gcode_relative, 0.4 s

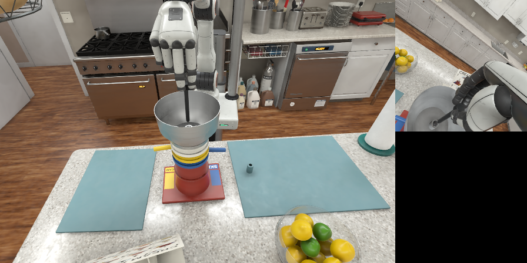R 608 -21 1378, 5 1 -100, 100 8 5, 12, tips 22 51 176, 33 81 177, 8 86 178, -15 61 79, -31 60 72. Base. Camera 1152 64 1653, -76 -9 -64, -9 100 -3

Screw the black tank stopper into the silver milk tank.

G91 G1 X-0.1 Y-0.4 Z-27.5 A0.5 B0.1 C0.0 S0.0
